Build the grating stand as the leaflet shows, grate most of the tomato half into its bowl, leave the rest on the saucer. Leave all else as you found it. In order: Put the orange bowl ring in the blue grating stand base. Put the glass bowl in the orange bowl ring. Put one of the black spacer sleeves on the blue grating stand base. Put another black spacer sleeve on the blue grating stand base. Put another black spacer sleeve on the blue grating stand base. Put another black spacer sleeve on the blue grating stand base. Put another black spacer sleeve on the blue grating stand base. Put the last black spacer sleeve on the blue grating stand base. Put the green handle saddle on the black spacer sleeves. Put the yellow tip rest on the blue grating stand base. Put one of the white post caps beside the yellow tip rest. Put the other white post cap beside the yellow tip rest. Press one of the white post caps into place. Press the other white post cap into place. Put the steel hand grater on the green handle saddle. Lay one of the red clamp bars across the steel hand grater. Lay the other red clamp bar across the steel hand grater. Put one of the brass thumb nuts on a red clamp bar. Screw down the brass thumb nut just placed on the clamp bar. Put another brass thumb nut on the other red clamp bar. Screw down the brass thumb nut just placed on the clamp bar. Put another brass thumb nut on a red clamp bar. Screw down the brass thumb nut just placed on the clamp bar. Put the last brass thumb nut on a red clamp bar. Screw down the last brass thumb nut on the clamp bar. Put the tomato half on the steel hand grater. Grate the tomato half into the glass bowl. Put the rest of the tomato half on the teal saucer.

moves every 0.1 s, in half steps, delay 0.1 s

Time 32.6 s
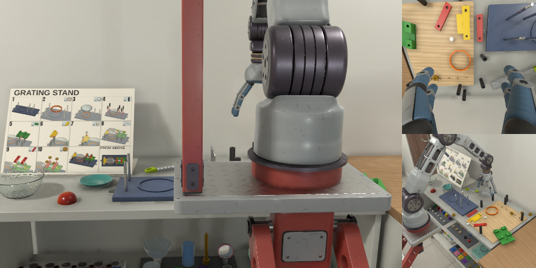C513 R544553578500600500400500494126t518426647i518574647m482574647r482426647e542428507

hold
R502502500500492500500t500504500i500496500m500496500r500504500
R508504502500480500500t500505500i500495500m500495500r500505500
R514510507500460500500
R522514509500440500500t500504500i500496500m500496500r500504500
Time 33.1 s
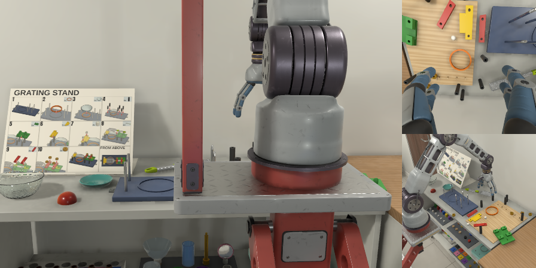C513 R545553578500600500401500485123t518430647i518569647m482569647r482431647e543429507

R526516509500428500500t500503500i500497500m500497500r500503500
R528516509500422500500t500503501i500494501m500494501r500506501
R526516511502422500500t500516503i500474503m500474503r500526503
R528518511502424500500t500501500i500500499m500500499r500500499
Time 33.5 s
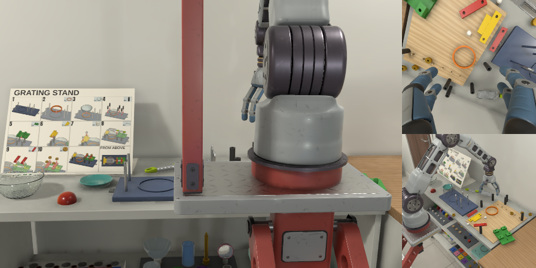C513 R550557580500600499421500439114t518434647i518564647m482564647r482436647e545431509

R524514509500434500500t500509501i500487501m500487501r500513501
R518510507500450500500t500492497i500513497m500513497r500487497
R510506504500470500500t500495498
Rt500493498
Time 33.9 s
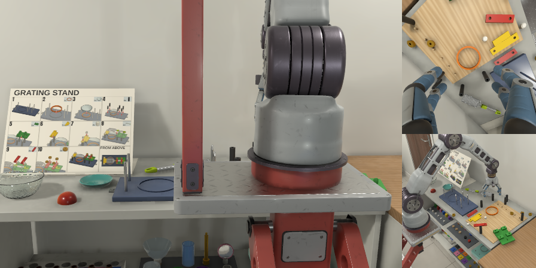C513 R554559581500600500452500412102t518439648i518557648m482557648r482443648e548434512

hold
Ri500502500m500502500r500498500
hold
hold
R500506502
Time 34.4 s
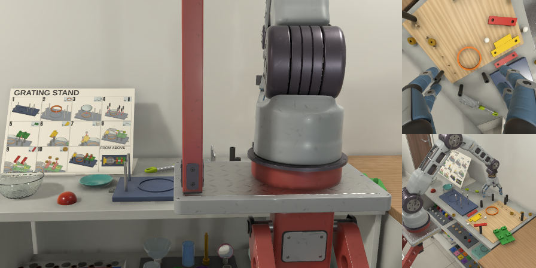C513 R555559582500600500455500411115t518434646i518566647m482566647r482434647e548434512

R500518506e498512510
R500532508e497520516
R500548506e497528520
R500554500e499532522
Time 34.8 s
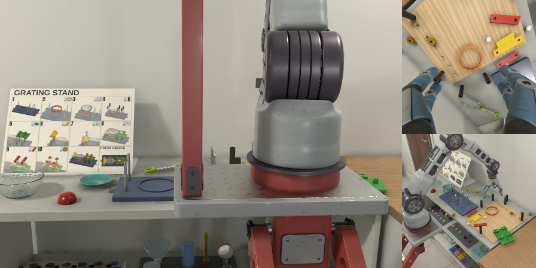C513 R554564583500600500455500411115t518434646i518566647m482566647r482434647e548438515

R500560500e499536524
R500558500e499536522
R500548498e499532516
R500542498e499530512
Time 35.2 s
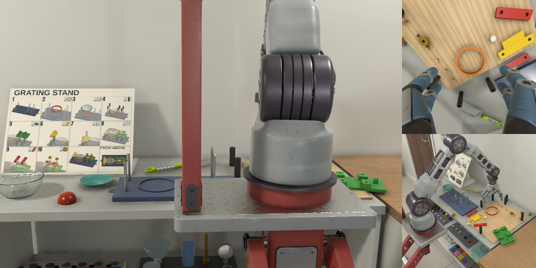C513 R554576583500600500455500411115t518434646i518566647m482566647r482434647e548445520

R500542498e499530512
R500546498e499532512
R500544496e500532510
R500546496e500534510
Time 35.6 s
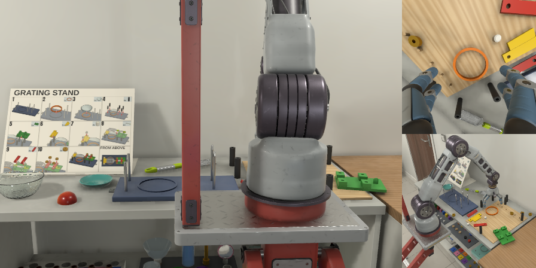C513 R555585583500600500455500411115t518434646i518566647m482566647r482434647e548452522

R500540494e498530506
R500528496e498524500
R500510496
hold
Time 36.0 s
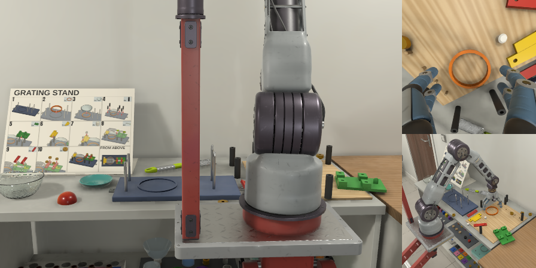C513 R555592582500600500455500411115t518434646i518566647m482566647r482434647e547456523

hold
hold
hold
hold
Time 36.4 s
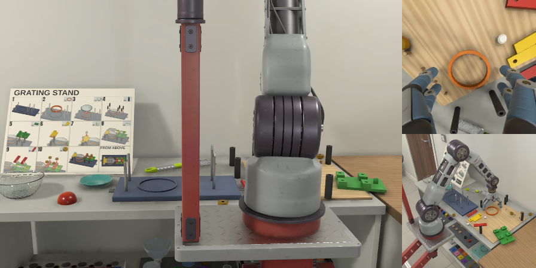C513 R555592581500600500455500411115t518434646i518566647m482566647r482434647e547456522

R500514500
R500524500
R500534500500498498500
R500534500
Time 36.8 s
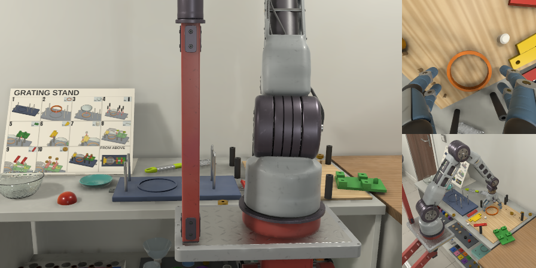C513 R555595581500600500455500411115t518434646i518566647m482566647r482434647e548458525

R500532500
R500526500
hold
hold
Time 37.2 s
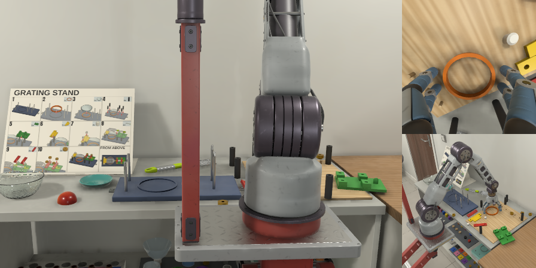C513 R555601581500600500455500410115t518434646i518566647m482566647r482434647e548461527

R500500500
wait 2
Rt500505500i500497500m500497500r500503500
Rt500509500i500493500m500493500r500507500
Rt500511500i500490500m500490500r500510500
Rt500509500i500489500m500489500r500511500
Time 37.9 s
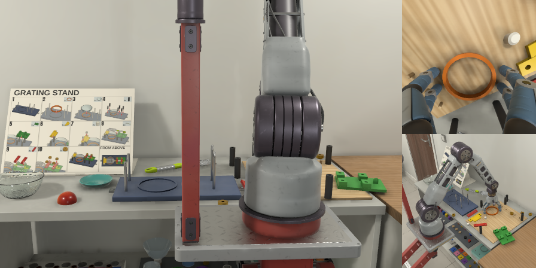C513 R555601582501600500455500410108t518439646i518563647m482563647r482437647e548461528

Rt500506500i500495500m500495500r500505500
Rt500500501i500495500m500501500r500505500
Rt500499501i500492501m500491501r500508501
Rt500510502i500475500m500474500r500524500
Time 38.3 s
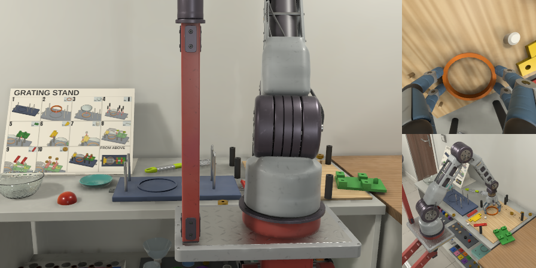C513 R555601582501600500455500410094t518445646i518555647m482557647r482445647e548461528

Rt500523500i500460496m500459496r500540496
Rt500526499i500459494m500458494r500545493
R500488500m500460494
R500466500r500545493
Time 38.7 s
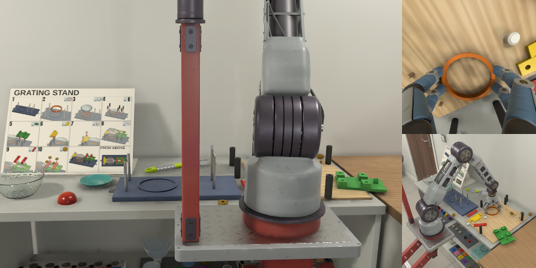C513 R555601582501600500455500410089t519446647i518551647m482552647r482446647e548461528

R498436500
R498408500
R484392495
R463394486
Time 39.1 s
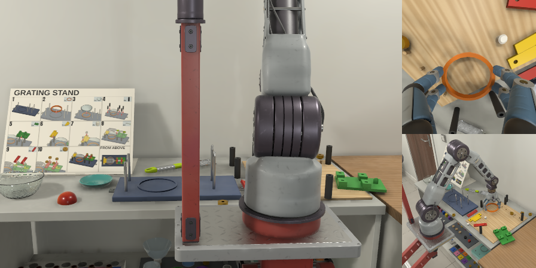C513 R554589581501600500455500410089t519446647i518551647m482552647r482446647e547455521

R435414473
R416438464
R400460459
R392478455
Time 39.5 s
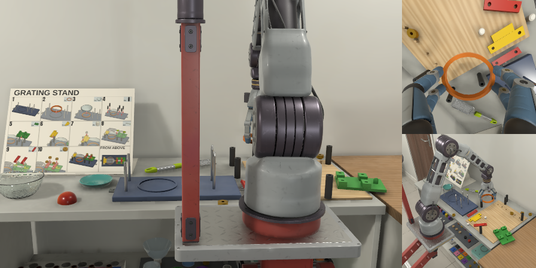C513 R543571577501600500455501411089t519446647i518551647m482552647r482446647e541446506

R390488455
R390496455
R390498453
R390496453
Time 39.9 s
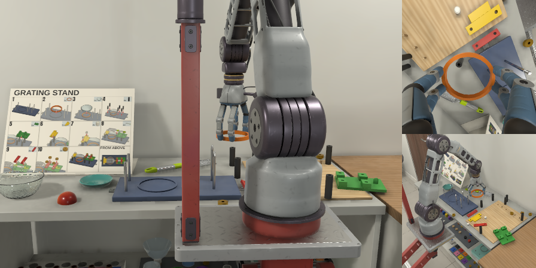C513 R518568567501600500455501411089t519446647i518551647m482552647r482446647e530442497

R390496453
R390498455
R390498455
R390496455
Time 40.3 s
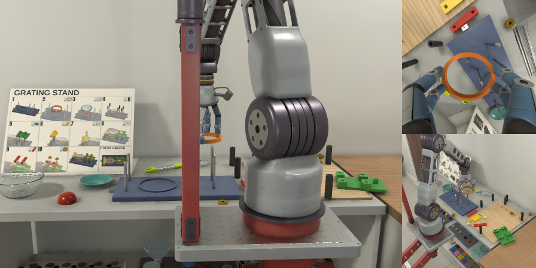C513 R499568558502600500455501411089t519446647i518551647m482552647r482446647e524441494

R392504455
R398520457
R416546464
R437570473
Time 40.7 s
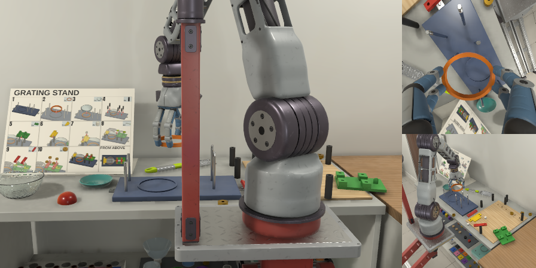C513 R477569549502600500455501411089t519446647i518551647m482552647r482446647e516442492

R463586484
R484594493
R496586498
R500568500
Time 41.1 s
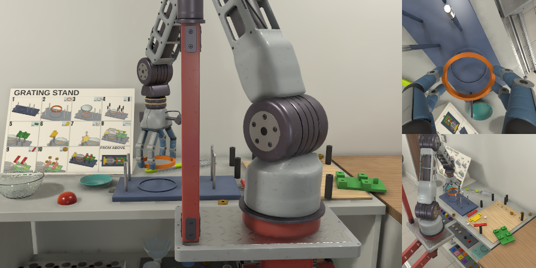C513 R468585545501600500455501410089t519446647i518551647m482552647r482446647e505449499

R500544500
R502524500
R502510500
hold
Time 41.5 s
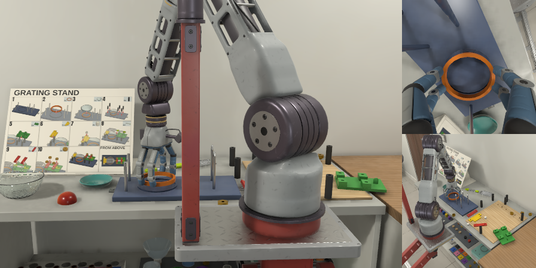C513 R468595545501600500455500410089t519446647i518551647m482552647r482446647e500454505

hold
hold
R498504500
R498510500
R498512500500500498500
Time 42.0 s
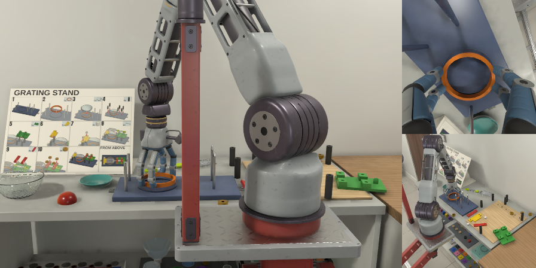C513 R468596545501600500455500410089t519446647i518551647m482552647r482446647e500454505

R498512502
Rt499525499i501460493m501460494r501545493
Ri501460493m501460494r501545493
Ri501460493m501460494r501545493
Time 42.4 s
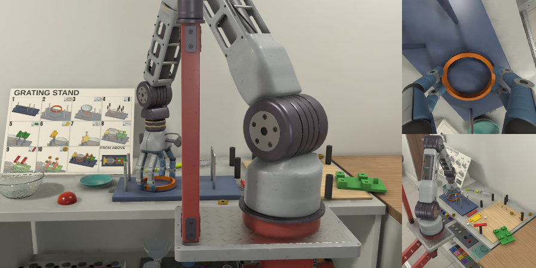C513 R467598546502600500455501410089t519446647i518551647m482552647r482446647e498456507

R500500500i501460493m501460494r501545493
Ri501460493m501460494r501545493
Rt499519500i501474498m501471497r501532498
Rt499503501i501487502m501486502r501518502
Rt499478496i500518499m500518499r500485500
Rt500459485i500542488m500542488r500461489
Rt500460482i500548482m500542486r500455482
Rt500473484i500533484m500534482r500465482
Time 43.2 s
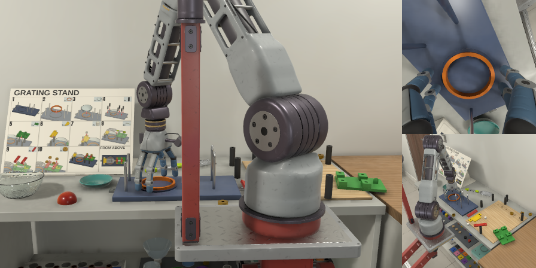C513 R467598546502600500455501410126t518418640i518576644m482577644r482423644e498455507

Ri500517488m500517488r500483488
Rt500491493i500507494
hold
Rt500497497
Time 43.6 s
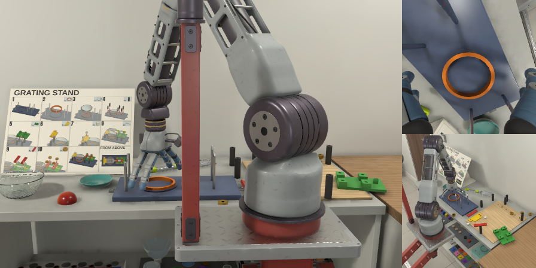C513 R467598546502600500455501410126t518400629i518601630m482601629r482398629e498455507

R500498500t500500499i500499501m500499501r500501501
R500482500t500504503i500495503m500495503r500505503
R500460500t500508506i500491505m500491505r500509505
R492430500t500511509i500488508m500488508r500511507
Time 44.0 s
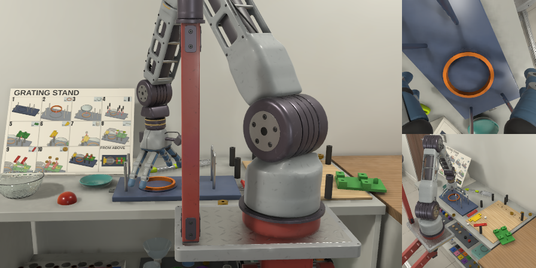C513 R468594545502600500455501410126t518402630i518597632m482597632r482403632e500454505

R478408499t500506505i500495503m500495503r500510507
R450410496t500505504i500495503m500495503r500505503
R422430492t500504504i500496503m500496503r500503502
R400460491t500502501i500495503m500495503r500505503
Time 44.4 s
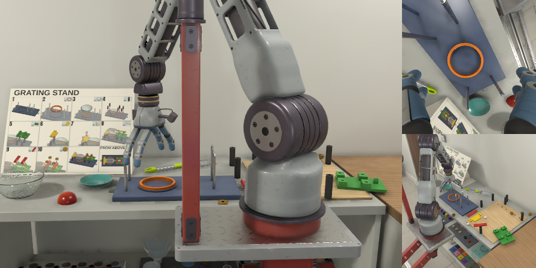C513 R458578545502600500455501411126t518410637i518589637m482589637r482411637e503448496

R388480491t500509504i500484508m500484508r500517508
R384498491t500501501i500499501m500499501r500501501
R384506489i500502499m500502499
R384512489t500497499
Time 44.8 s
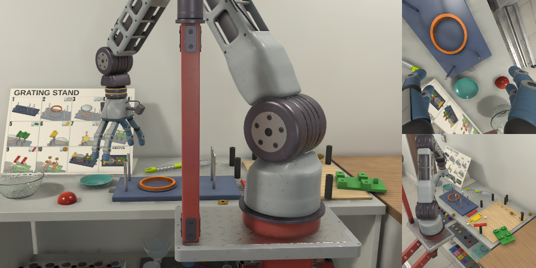C513 R439575543502600500455501411126t518415639i518581642m482582641r482419642e495452496

R384514491
R384512491
R384512491500500502500
R384512489
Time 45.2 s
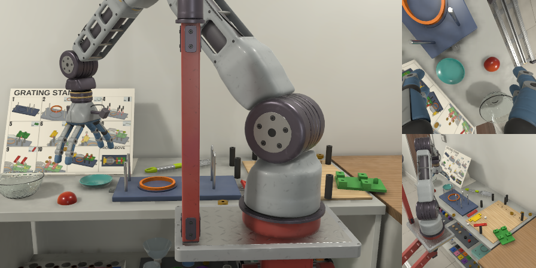C513 R415578541502600500455501411126t518413639i518586639m482587639r482413639e481461497

R384512489
R384510491
R384512491500500502500
R386514491
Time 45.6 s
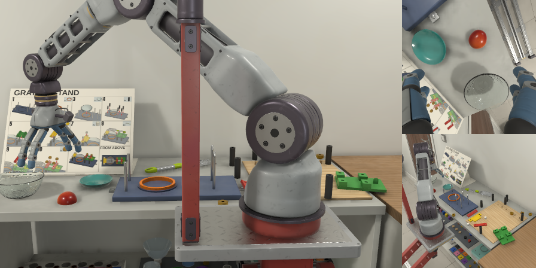C513 R392580539502600500455501411126t518413639i518586639m482587639r482413639e467474498

R390516491
R418524492500500502500
R452532496
R478526499
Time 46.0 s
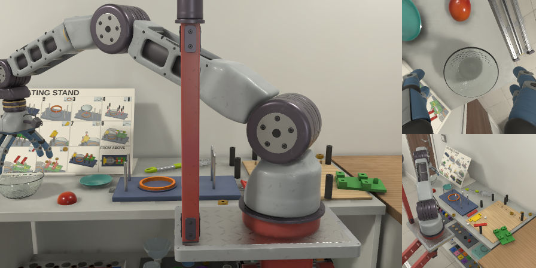C513 R373584537502600500455501411126t518413639i518586639m482587639r482413639e454493498

R490516502
R498506500500500502500
hold
hold
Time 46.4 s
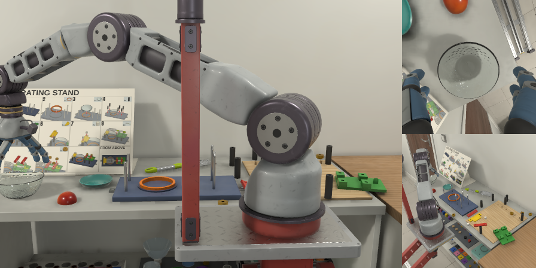C513 R371587537501600500455501411126t518413639i518586639m482587639r482413639e451497498

hold
R500514502
R500528502
R500536502
R500532500
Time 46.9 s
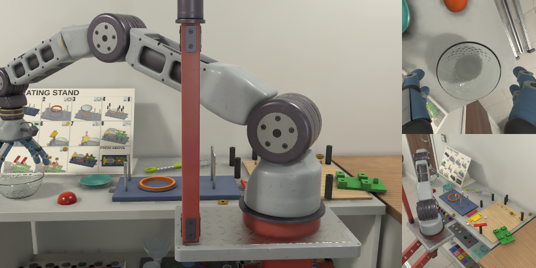C513 R371590538501600500455500411126t518413639i518586639m482587639r482413639e451498499

R500532500
R500530500
R500518500
hold
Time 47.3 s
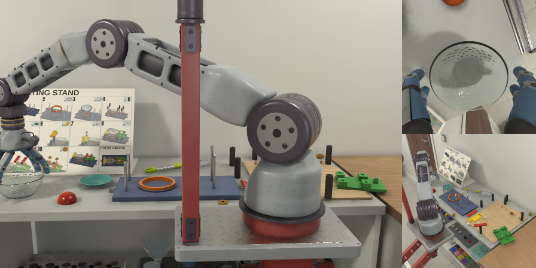C513 R371597538501600500455500411126t518413639i518586639m482587639r482413639e450502499

hold
Rt500503502i500499501m500499501r500503502
Rt500507504i500495503m500495503r500506504
Rt500510506i500492505m500492505r500510506
Rt500511506i500489507m500489507r500511506
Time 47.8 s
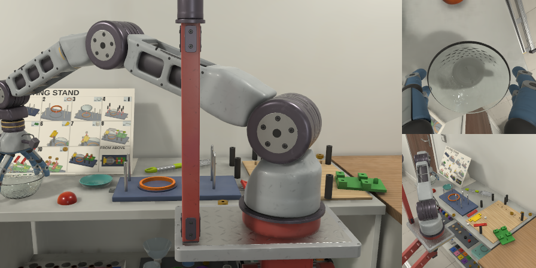C513 R371597538501600500455500411126t518417641i518584640m482585640r482417641e450502499

Rt500509504i500489505m500489505r500512504
Rt500507503i500489504m500489504r500512503
Rt500505501i500499500m500489502r500498499
Rt500497499i500494502m500495502r500505502
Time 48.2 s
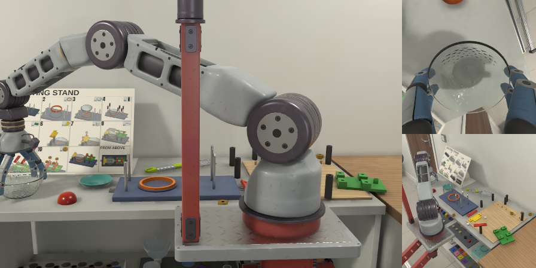C513 R371597538501600500455500411126t518427646i518574645m482573646r482428646e450502499

Rt500500499i500485505m500489504r500515505
Rt500507502i500476506m500482505r500527506
R500498500t500511503i500476506m500478505r500528506
R502480500m500480505
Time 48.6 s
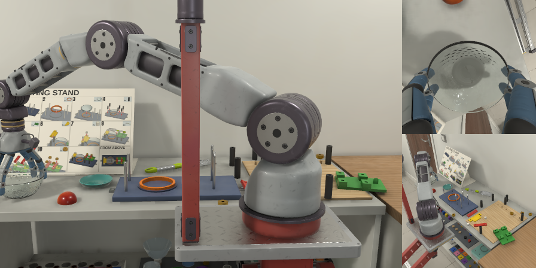C513 R371597538501600500455500411126t518427646i518570647m482569647r482428646e450501499

R502454500t500510503i500479505
R508418502
R522400503
R550402504
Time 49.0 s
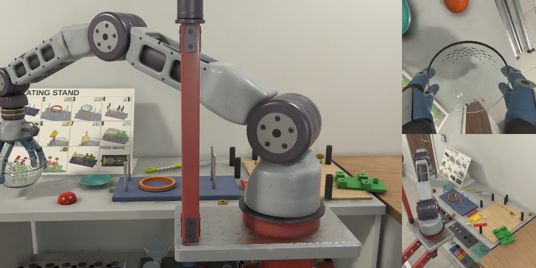C513 R373583538501600500455500411126t518428646i518570647m482569647r482429646e454493498

R578422506
R600448509
R612466509
R616482511
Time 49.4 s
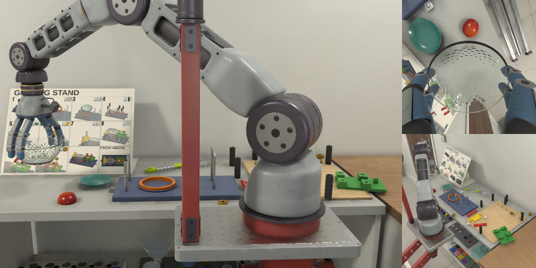C513 R391571539500600500455500411126t518428646i518570647m482569647r482429646e467473497

R618490511
R618494511
R618494509
R616494509
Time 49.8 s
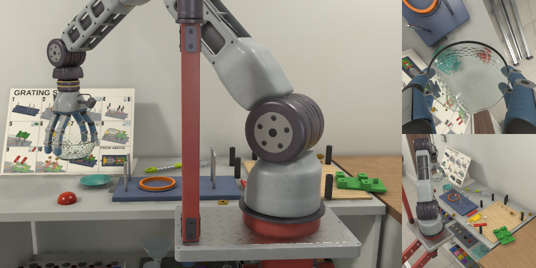C513 R412570541500600500455500411126t518428646i518570647m482569647r482429646e478462496

R618496509
R618494511t500510503i500480505m500482504
R618494511
R616496511
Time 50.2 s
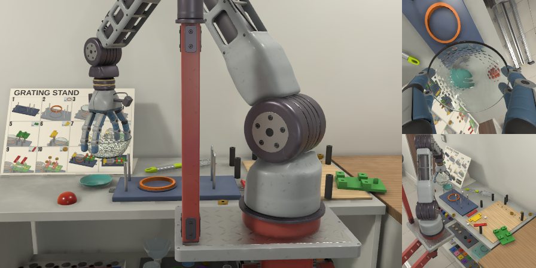C513 R436569543500600500455500411126t519428646i518570647m482569647r482429646e493452495

R616500509
R610514509
R600534509
R574560507
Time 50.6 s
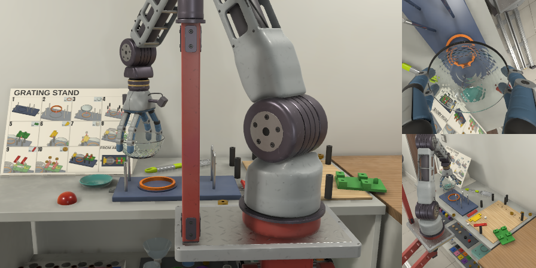C513 R458571545500600500455500411126t519428646i518570647m482569647r482429646e505446493

R550576504
R524572501
R510556500t500511504m500483504r500527506
R502532500
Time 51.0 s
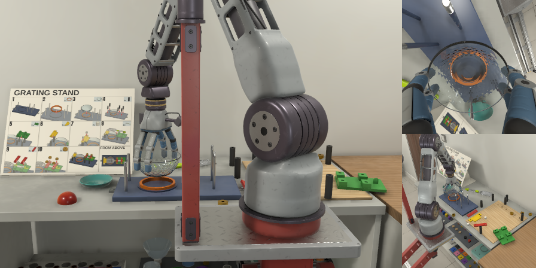C513 R467585546500600500455500411126t519428646i518570647m482569647r482429646e505449499

R500516500
hold
hold
hold
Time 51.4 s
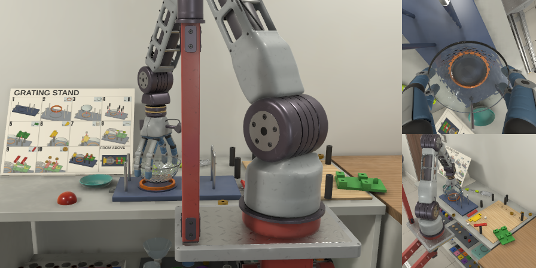C513 R468588546501600500455500411126t519428646i518571647m482569647r482429646e503450501

R500508500500502498500
R500518500
R500522500
R500516500
R500508500
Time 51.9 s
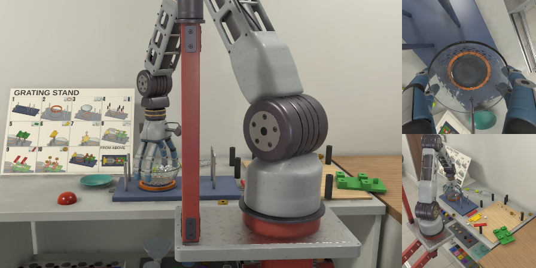C513 R468591546502600500455500411126t519428646i518571647m482569647r482429646e502452503

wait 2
R500500500t499509503i500485504m500487504r500519505
Rt500503501i500495502m500496502r500507502
Rt500499500i500500501m500500501r500500501
Rm500500501r500499500
Ri500499501m500499501
R500496500t500500501i500499501m500499501r500501501
